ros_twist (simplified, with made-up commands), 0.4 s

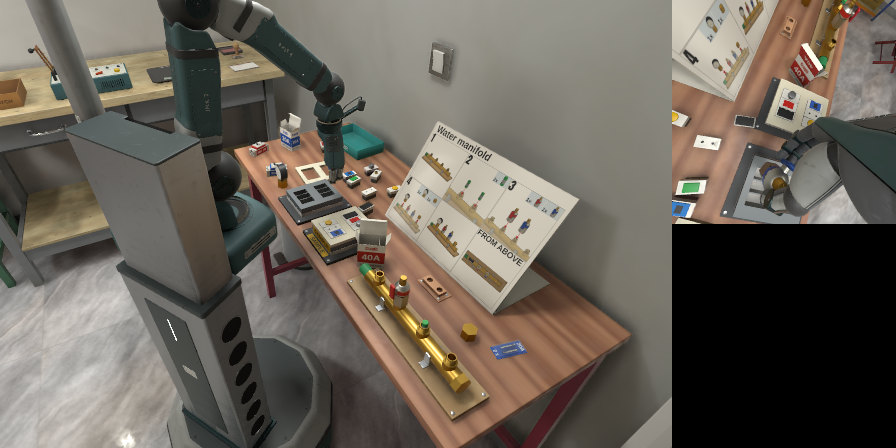R 378 -116 148, 49 35 -80, -65 -47 -60, 42, tips 15 17 124, 21 74 126, 4 75 125. Base. Camera -452 -621 721, 67 40 -62, 51 -86 -1

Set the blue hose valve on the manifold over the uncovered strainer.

twist: {linear: {x: -0.162, y: -0.216, z: 0.057}, angular: {x: -0.01, y: 0.00, z: -0.75}}
gripper: {position: 0.027}
thumb: {thumb_x: 0.000, thumb_y: 0.000, thumb_z: 0.000}
index: {index_x: 0.000, index_y: 0.000, index_z: 0.000}
middle: {middle_x: 0.000, middle_y: 0.000, middle_z: 0.000}
cmd_vel: {linear: {x: 0.000, y: 0.000}, angular: {z: 0.000}}
